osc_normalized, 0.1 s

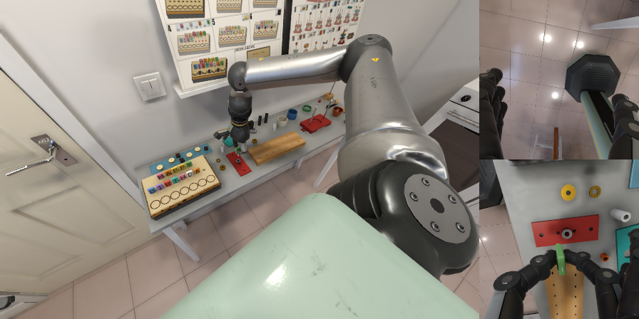R 507 -340 124, 6 -1 -100, 99 -14 6, 1, tips 0 -9 144, 23 87 141, 0 9 146, -23 85 142. L 369 365 261, 0 0 -100, 0 -100 0, 126, tips 0 76 145, 23 -74 147, 0 -74 147, -23 -74 147. Base. Head -37 51. Camera 115 -46 659, 50 -38 -77, -61 -80 0

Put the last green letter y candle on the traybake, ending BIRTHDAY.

[0.056, 0.167, 0.005, 0.000, 0.000, 0.000, 1.00, 0.000, 0.000, 0.000, 0.000, 0.000, 0.000, 0.000, 0.000, 0.000, 0.000, 0.000, 0.000, 0.000, 0.000, 0.000, 0.000, 0.000, 0.000, -1.00, 0.000, 0.000, 0.000, 0.000, 0.000, 0.000, 0.000, 0.000, 0.000, 0.000, 0.000, 0.000, 0.000, 0.000, 0.000, 0.000, 0.000]
